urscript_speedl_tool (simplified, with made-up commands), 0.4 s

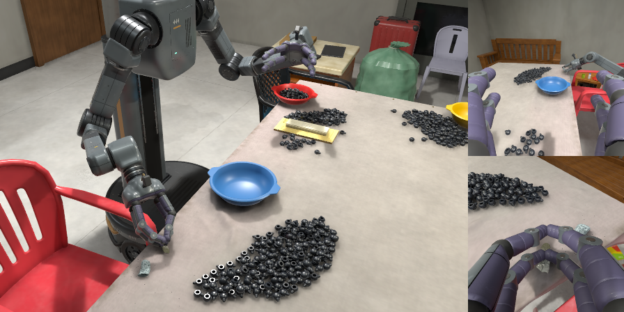R -172 808 857, 45 57 -69, -84 0 -55, 0, tips 22 -4 177, 22 8 178, -22 5 176, -22 -9 176. L 207 567 1497, -28 7 -96, -96 2 28, 151, tips 22 88 176, 22 -88 176, -22 -88 176, -22 88 176. Camera 846, 1 54 84, 100 -2 0

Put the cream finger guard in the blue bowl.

right: speedl(in_tool([0.094, -0.038, -0.078, 0.00, 0.00, 0.00]), a=5)
right: rq_move(255)
right: set_thumb([0.000, 0.000, 0.000])
right: set_index([0.000, 0.000, 0.000])
right: set_middle([0.000, 0.000, 0.000])
right: set_ring([0.000, 0.000, 0.000])
left: speedl(in_tool([0.000, 0.000, 0.000, 0.00, 0.00, 0.00]), a=5)
left: rq_move(0)
left: set_thumb([0.000, 0.000, 0.000])
left: set_index([0.000, 0.000, 0.000])
left: set_middle([0.000, 0.000, 0.000])
left: set_ring([0.000, 0.000, 0.000])
